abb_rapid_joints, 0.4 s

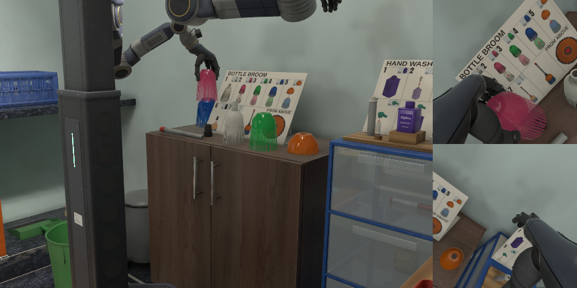R joints 72 94 -47 94 83 -98 20, 465 -367 467, 0 0 -100, 100 0 0, 96, tips 16 -36 106, 21 130 107, 4 130 108, -13 130 105, -30 124 84. L joints 43 56 -68 112 39 -90 34, 491 131 245, 1 0 -100, -97 24 -1, 65, tips 15 -8 125, 21 -89 126, 4 -88 125, -12 -84 122, -27 -86 109. Torso joints 649. Base. Camera -756 -1115 344, 71 68 -21, 69 -72 0
T_ROB_R: MoveAbsJ [72.2,93.8,-47.1,94.1,83.0,-98.0,19.8], vmax, fine, tool0;
T_ROB_R: g_MoveTo 96.0;
T_ROB_R: Set_thumb [15.5,-36.2,105.8];
T_ROB_R: Set_index [21.1,129.6,106.9];
T_ROB_R: Set_middle [3.8,130.2,108.4];
T_ROB_R: Set_ring [-12.7,130.4,104.8];
T_ROB_R: Set_little [-30.4,124.3,84.3];
T_ROB_L: MoveAbsJ [43.3,56.1,-68.2,112.0,38.8,-89.6,34.4], vmax, fine, tool0;
T_ROB_L: g_MoveTo 65.1;
T_ROB_L: Set_thumb [14.9,-8.4,124.7];
T_ROB_L: Set_index [20.9,-88.5,125.6];
T_ROB_L: Set_middle [4.0,-88.4,125.4];
T_ROB_L: Set_ring [-12.2,-84.0,121.7];
T_ROB_L: Set_little [-27.2,-85.9,109.2];
Set_torso [649.2];
Set_base [0.0,0.0,0.0];

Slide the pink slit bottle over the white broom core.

T_ROB_R: MoveAbsJ [72.2,93.6,-47.2,94.2,82.9,-97.9,19.8], vmax, fine, tool0;
T_ROB_R: Set_thumb [14.9,-36.4,106.1];
T_ROB_R: Set_index [21.1,129.6,106.8];
T_ROB_R: Set_middle [3.8,130.4,107.9];
T_ROB_R: Set_ring [-12.6,130.5,104.7];
T_ROB_R: Set_little [-30.4,125.2,82.9];
T_ROB_L: MoveAbsJ [26.5,62.7,-64.4,110.8,41.0,-96.0,43.2], vmax, fine, tool0;
T_ROB_L: g_MoveTo 50.1;
T_ROB_L: Set_thumb [15.6,-19.1,124.6];
T_ROB_L: Set_index [21.0,-83.1,125.8];
T_ROB_L: Set_middle [4.0,-83.8,125.2];
T_ROB_L: Set_ring [-12.2,-83.6,121.7];
T_ROB_L: Set_little [-27.2,-85.8,109.2];
Set_base [0.1,-0.1,0.0];
